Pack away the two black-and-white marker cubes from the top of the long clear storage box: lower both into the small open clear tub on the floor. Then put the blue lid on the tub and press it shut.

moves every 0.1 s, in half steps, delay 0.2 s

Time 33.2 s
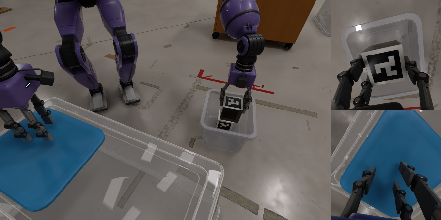C545 R418592328500600500500500400050e336527351 L571637393497599490404500529077e553533469

L500592500
L500592500
L500590500
L500580500
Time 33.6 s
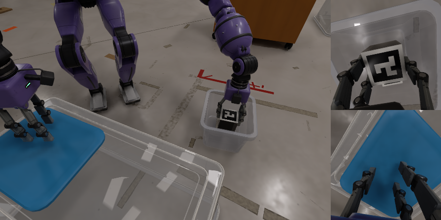C545 R418592328500600500500500400050e336527351 L571657392496599490404499529077e546545461

L500566500
L500546500
L500530500
L503522500
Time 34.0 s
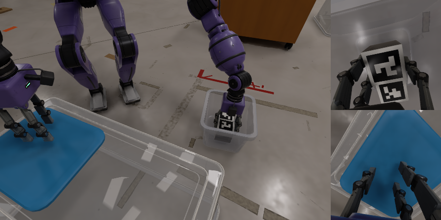C545 R418592328500600500500500400050e336527351 L571672392496599490404499529077e537554450

L500518500500500500519
L500510500
hold
hold
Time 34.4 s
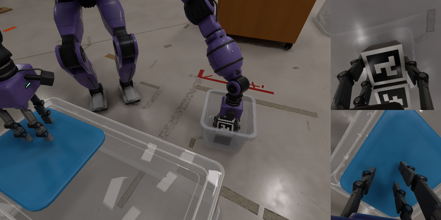C545 R418592328500600500500500400050e336527351 L571678392497599490404500529077e534557443

hold
hold
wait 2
L500478500
L502450499
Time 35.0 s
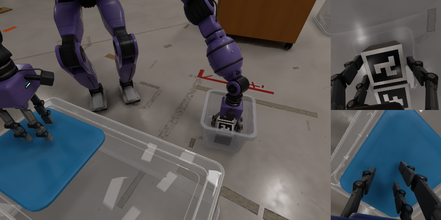C545 R418592328500600500500500400050e336527351 L571678392497599490404500529096e533557443

L503420500
R500500500 L500402500
L498392501
L500392500
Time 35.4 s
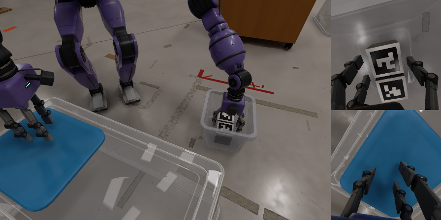C545 R418592328500600500500500400050e336527351 L571668392497599490404500529096e539552453

L505396496
L508404491500500500500e539438526
L512426489498502494500
L513448488498504487497
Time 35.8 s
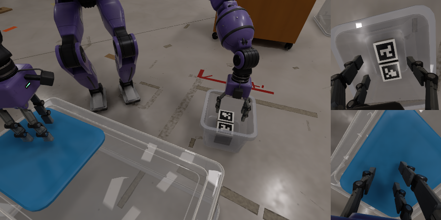C545 R418592328500600500500500400050e336527351 L571645392498599490404501529096e549539466

L518464487496508478500
L521468484493510470500
L521472482492510466500
L523472480491510464500
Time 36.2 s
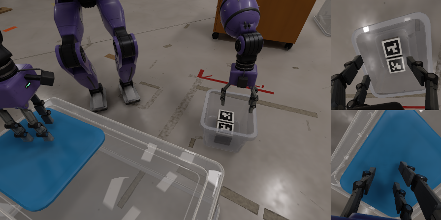C545 R418592328500600500500500400050e336527351 L575632390508599488406512532096e554531469

L522476479491510464500
L523478480492510466500
L520480480494510465500
L516482481492512463496
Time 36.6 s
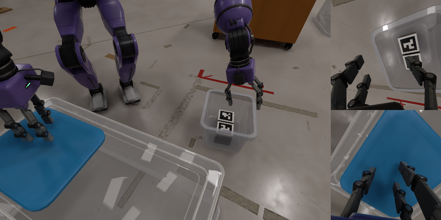C545 R418592328500600500500500400050e336527351 L579626385532593480415538537093e554530472

L508484481491512464500
L507484482492510466495
L503484480490510467500
L498484474488514471500
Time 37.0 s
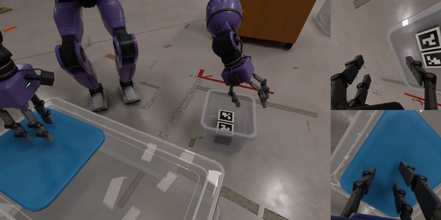C545 R418592328500600500500500400050e336527351 L583622381553580471431560541093e551534474

L486482468484520479497
L473478460482526486496
L459480456479530488500
R500502500 L448482454479530488500
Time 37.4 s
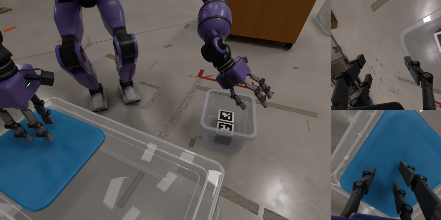C545 R418592328500600500500500400050e336527351 L583619376564566461448575541087e546539476

R500516500 L438486454480530490497
R500528500 L432488456478530491495
R500530500 L430490457478530491500
R502522499 L433488457477530490500e460536510
